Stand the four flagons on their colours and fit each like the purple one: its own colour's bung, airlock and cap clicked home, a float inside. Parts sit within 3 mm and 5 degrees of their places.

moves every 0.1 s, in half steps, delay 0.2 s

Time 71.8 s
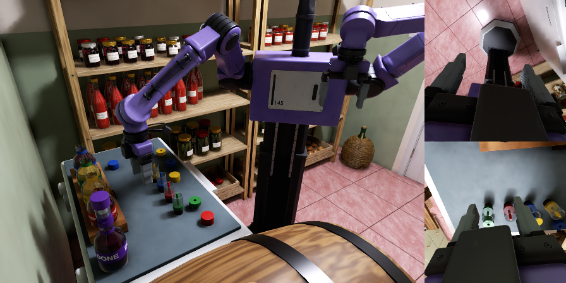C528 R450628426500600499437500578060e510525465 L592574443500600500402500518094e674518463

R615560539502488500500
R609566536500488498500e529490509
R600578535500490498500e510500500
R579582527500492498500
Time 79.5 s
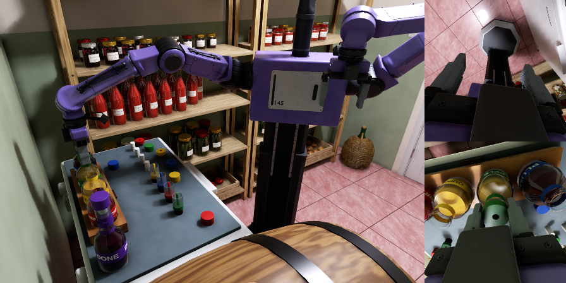C528 R388629455500600500448500586041e463545481 L592574443500600500402500518094e674518463

R502494500500500500517
hold
hold
hold
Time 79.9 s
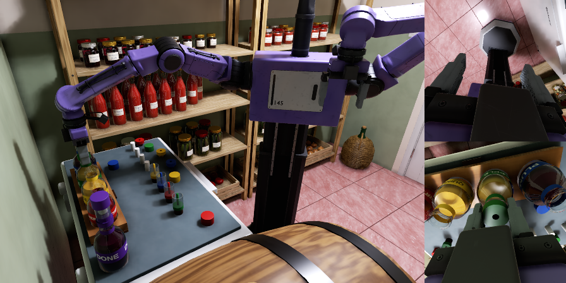C528 R388628455500600500448500586058e463544481 L592574443500600500402500518094e674518463

R500498500
R500480500e507494497
R500456500
R505420505
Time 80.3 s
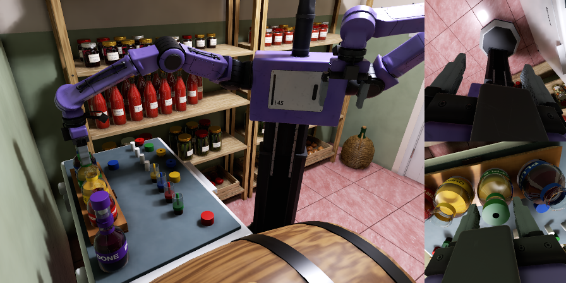C528 R388628456500600500448500586058e463544481 L592574443500600500402500518094e674518463

R513402516500502500500
R536422542500504500500
R557464572500506500500
R572510593500508500500e559420510
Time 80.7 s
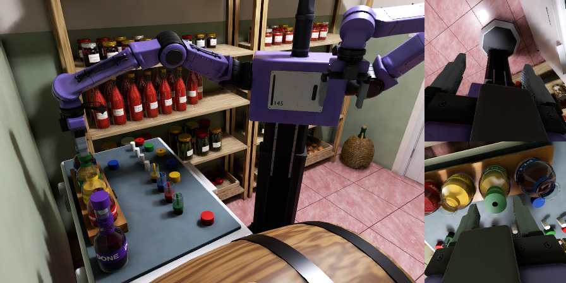C528 R390613458500600500449500586058e467536483 L592574443500600500402500518094e674518463

R577536600500508500500
R575552600502508500500
R573560595502506498500
R574564593502506498500
